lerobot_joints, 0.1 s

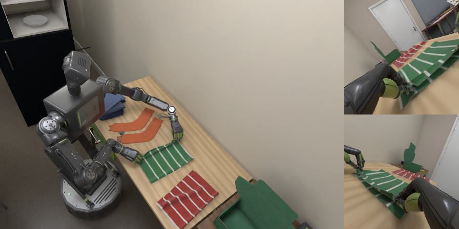R joints 55 10 -111 105 -21 -83 127, 403 108 856, 43 43 -80, 89 -7 44, 0, tips 15 41 124, 22 51 126, 4 48 126, -13 48 122, -28 50 109. L joints 16 47 -10 72 109 -52 -71, 530 361 862, 32 -34 -89, -68 57 -46, 0, tips 14 -40 125, 22 -50 126, 3 -49 126, -13 -48 122, -28 -50 110. Torso joints 469. Base. Camera 854 -647 2217, -25 65 -72, 86 48 14
{"right_j1.pos": 54.6, "right_j2.pos": 10.5, "right_j3.pos": -110.7, "right_j4.pos": 105.4, "right_j5.pos": -21.2, "right_j6.pos": -83.1, "right_j7.pos": 127.3, "right_grip.pos": 0, "right_thumb_x.pos": 15.1, "right_thumb_y.pos": 41.3, "right_thumb_z.pos": 124.2, "right_index_x.pos": 21.7, "right_index_y.pos": 51.2, "right_index_z.pos": 126.0, "right_middle_x.pos": 4.2, "right_middle_y.pos": 48.3, "right_middle_z.pos": 125.8, "right_ring_x.pos": -12.8, "right_ring_y.pos": 47.8, "right_ring_z.pos": 122.1, "right_little_x.pos": -27.9, "right_little_y.pos": 49.9, "right_little_z.pos": 108.9, "left_j1.pos": 15.6, "left_j2.pos": 47.2, "left_j3.pos": -10.4, "left_j4.pos": 72.0, "left_j5.pos": 108.8, "left_j6.pos": -51.6, "left_j7.pos": -71.1, "left_grip.pos": 0, "left_thumb_x.pos": 14.0, "left_thumb_y.pos": -40.4, "left_thumb_z.pos": 124.6, "left_index_x.pos": 22.0, "left_index_y.pos": -49.9, "left_index_z.pos": 125.5, "left_middle_x.pos": 3.4, "left_middle_y.pos": -49.4, "left_middle_z.pos": 126.2, "left_ring_x.pos": -12.7, "left_ring_y.pos": -47.9, "left_ring_z.pos": 122.0, "left_little_x.pos": -28.1, "left_little_y.pos": -50.1, "left_little_z.pos": 109.7, "t1.pos": 468.9, "forward.pos": 0.0, "left.pos": 0.0, "turn_left.pos": 0.0}

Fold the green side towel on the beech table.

{"right_j1.pos": 54.7, "right_j2.pos": 10.5, "right_j3.pos": -110.7, "right_j4.pos": 105.5, "right_j5.pos": -21.1, "right_j6.pos": -83.2, "right_j7.pos": 127.2, "right_grip.pos": 18, "right_thumb_x.pos": 15.1, "right_thumb_y.pos": 22.3, "right_thumb_z.pos": 125.2, "right_index_x.pos": 20.7, "right_index_y.pos": 69.2, "right_index_z.pos": 126.9, "right_middle_x.pos": 4.2, "right_middle_y.pos": 70.3, "right_middle_z.pos": 125.8, "right_ring_x.pos": -12.8, "right_ring_y.pos": 70.8, "right_ring_z.pos": 122.1, "right_little_x.pos": -29.0, "right_little_y.pos": 70.9, "right_little_z.pos": 109.9, "left_j1.pos": 15.6, "left_j2.pos": 47.2, "left_j3.pos": -10.4, "left_j4.pos": 72.0, "left_j5.pos": 108.8, "left_j6.pos": -51.6, "left_j7.pos": -71.2, "left_grip.pos": 19, "left_thumb_x.pos": 15.0, "left_thumb_y.pos": -22.4, "left_thumb_z.pos": 124.6, "left_index_x.pos": 22.0, "left_index_y.pos": -70.9, "left_index_z.pos": 125.6, "left_middle_x.pos": 3.4, "left_middle_y.pos": -73.4, "left_middle_z.pos": 127.2, "left_ring_x.pos": -13.7, "left_ring_y.pos": -72.0, "left_ring_z.pos": 122.0, "left_little_x.pos": -28.1, "left_little_y.pos": -73.1, "left_little_z.pos": 109.7, "t1.pos": 468.9, "forward.pos": 0.1, "left.pos": 0.0, "turn_left.pos": 0.0}
